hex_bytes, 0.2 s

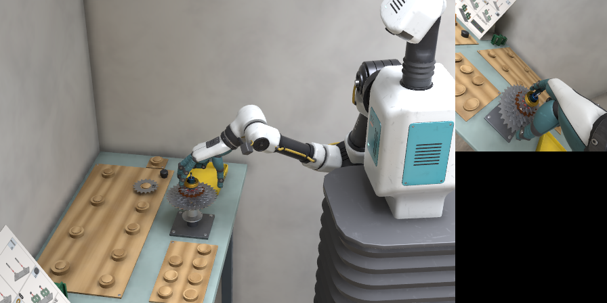R -70 1063 1586, -17 99 -1, -98 -17 -8, 92, tips 15 -5 124, 25 103 125, 6 100 126, -10 40 66, -22 39 59. Base. Camera 1208, 0 52 85, 100 0 0

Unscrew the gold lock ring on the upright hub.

7F57FD8028008008000FA8008008007F17E0807800800800800800800800800800800804801
